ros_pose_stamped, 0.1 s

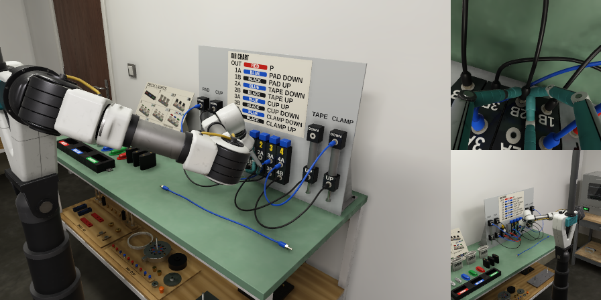R 723 -200 85, 50 0 -86, 18 98 10, 9, tips 0 -13 199, 10 6 198, 3 8 196. Base. Camera -223 -933 668, 67 63 -38, 69 -72 1
pose: {position: {x: 0.7227, y: -0.2001, z: 0.0848}, orientation: {x: 0.098, y: 0.960, z: 0.024, w: 0.260}}
gripper: {position: 0.0092}
thumb: {thumb_x: 0.0000, thumb_y: -0.0133, thumb_z: 0.1985}
index: {index_x: 0.0099, index_y: 0.0063, index_z: 0.1981}
middle: {middle_x: 0.0026, middle_y: 0.0075, middle_z: 0.1958}
base: {forward: 0.0000, left: 0.0000, turn_left: 0.000}

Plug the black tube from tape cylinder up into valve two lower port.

pose: {position: {x: 0.7232, y: -0.1988, z: 0.0871}, orientation: {x: 0.089, y: 0.962, z: 0.024, w: 0.258}}
gripper: {position: 0.0049}
thumb: {thumb_x: 0.0000, thumb_y: -0.0163, thumb_z: 0.1985}
index: {index_x: 0.0128, index_y: 0.0073, index_z: 0.1981}
middle: {middle_x: -0.0115, middle_y: 0.0095, middle_z: 0.1978}
base: {forward: -0.0001, left: 0.0000, turn_left: 0.000}
